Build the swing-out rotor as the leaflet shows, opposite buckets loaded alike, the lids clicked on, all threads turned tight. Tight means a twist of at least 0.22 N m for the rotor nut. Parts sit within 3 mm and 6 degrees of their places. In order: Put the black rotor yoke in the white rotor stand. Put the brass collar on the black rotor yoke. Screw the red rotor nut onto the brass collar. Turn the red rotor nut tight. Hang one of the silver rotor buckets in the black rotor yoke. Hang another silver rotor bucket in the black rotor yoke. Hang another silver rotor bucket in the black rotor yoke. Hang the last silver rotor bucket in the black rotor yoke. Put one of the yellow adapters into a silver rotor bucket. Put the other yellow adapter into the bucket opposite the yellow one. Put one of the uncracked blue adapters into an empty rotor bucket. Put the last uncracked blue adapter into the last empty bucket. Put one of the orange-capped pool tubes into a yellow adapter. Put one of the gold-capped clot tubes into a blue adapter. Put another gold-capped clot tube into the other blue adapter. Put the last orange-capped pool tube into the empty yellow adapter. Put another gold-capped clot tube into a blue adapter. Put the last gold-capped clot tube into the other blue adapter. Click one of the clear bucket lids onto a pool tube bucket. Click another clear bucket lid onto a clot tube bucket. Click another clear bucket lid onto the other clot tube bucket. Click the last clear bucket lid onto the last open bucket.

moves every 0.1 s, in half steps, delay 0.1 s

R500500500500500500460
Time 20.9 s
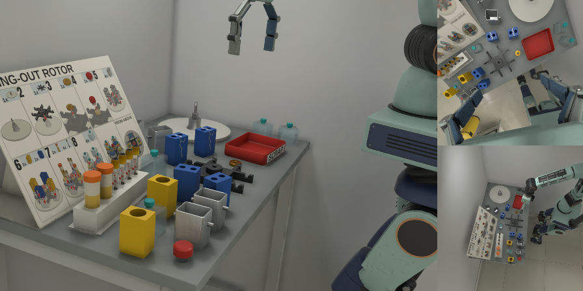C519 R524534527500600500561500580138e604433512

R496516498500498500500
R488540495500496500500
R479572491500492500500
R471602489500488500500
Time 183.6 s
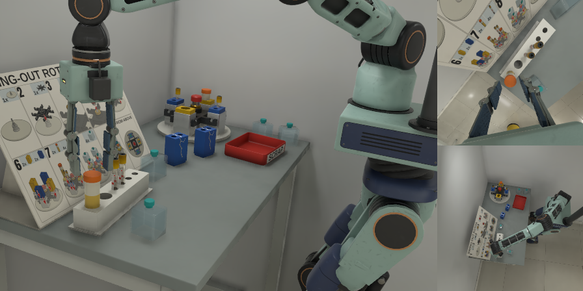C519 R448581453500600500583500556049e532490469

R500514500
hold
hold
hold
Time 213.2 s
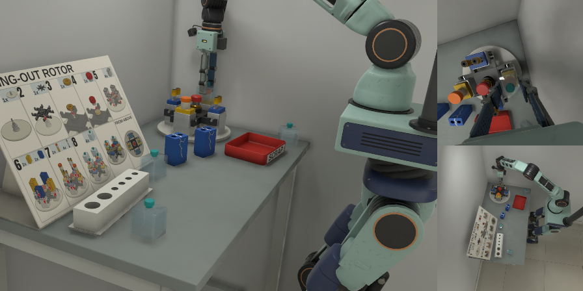C519 R499579631500600500541500591042e536475560

R502504499
R502502499
hold
hold
R502502499500500500510
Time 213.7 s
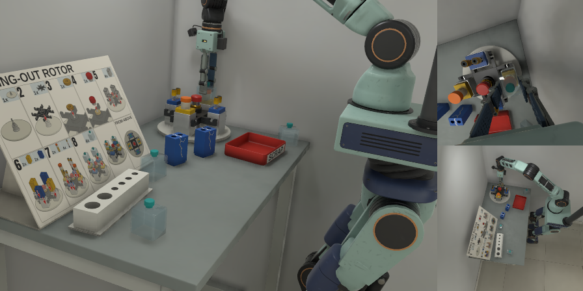C519 R499579631500600500541500591042e536474560

hold
hold
hold
R498490501
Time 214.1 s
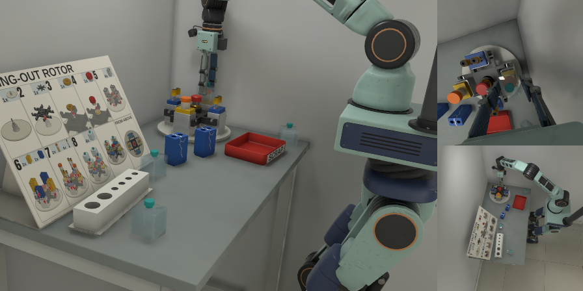C519 R499579631500600500541500591053e537474560

R500476500
R500460500
R500448500
R509452489500506500521
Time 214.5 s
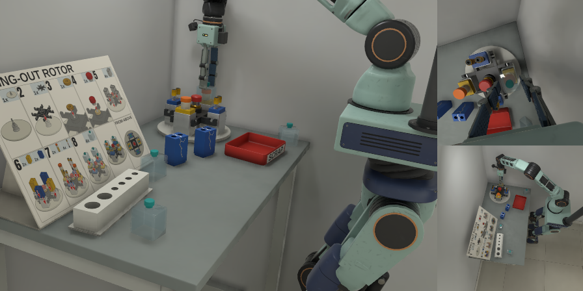C519 R499573631500600500541500591053e538472559

R528466467500514500500
R553488444500526500500
R575510425499538498500
R590526421499546498500e525446439
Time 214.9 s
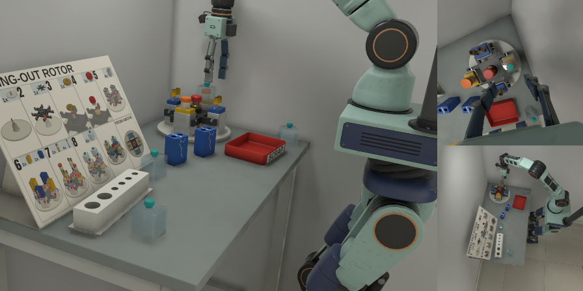C519 R508568622500600500554500584074e542462552

R599528429499548498500e527454449
R607530437498548499500e531460462
R612530448498548499500e533468476
R620530461499548498500e532474489
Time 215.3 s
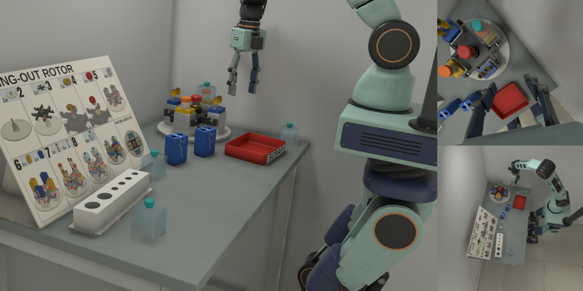C519 R530574607500600500581500559074e549451541

R621528473499548498500e530480502
R618532484499546498500e523490516
R610536492498540499500e517500531
R587536499498530499500
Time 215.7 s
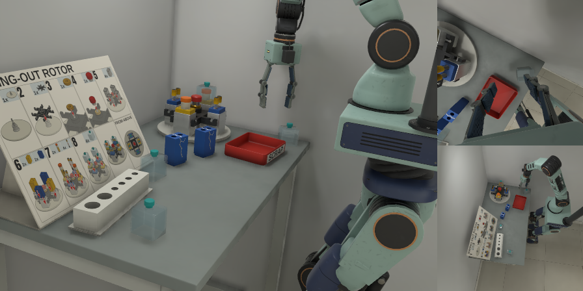C519 R556581602500600500596500527074e556446541

R554536502499518498500
R523528502501508498500
hold
R500502500
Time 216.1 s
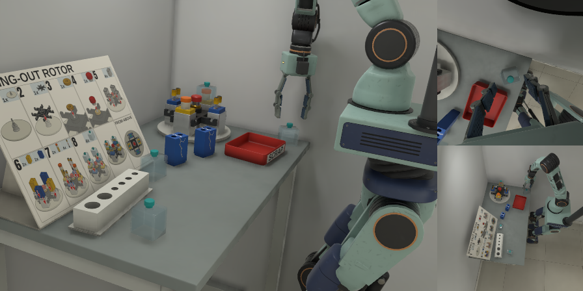C519 R566588602500600500599500515074e557448548

R500500500500500500500
hold
hold
R500518500
R500538500
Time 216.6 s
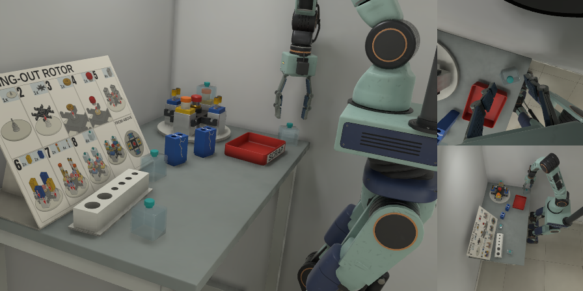C519 R566588602500600500599500515074e557448548

R501550502
R500550500
R500538500
R500524500500500500473
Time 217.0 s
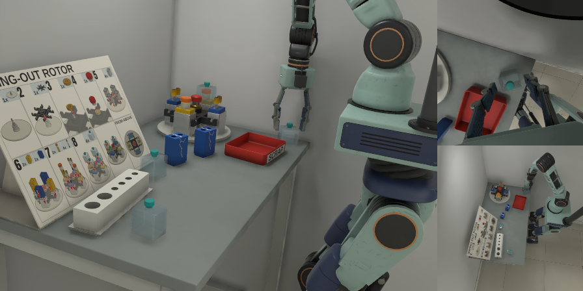C519 R567599602501600500599499515074e555454555

R500510500
hold
R500500500
hold
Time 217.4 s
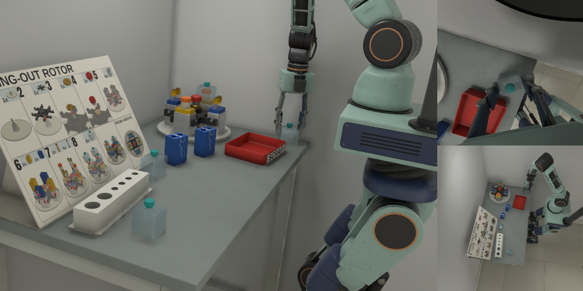C519 R567601602501600500599499515057e554455558

hold
R498498501
R490484501500496500500
R476468503500488500500
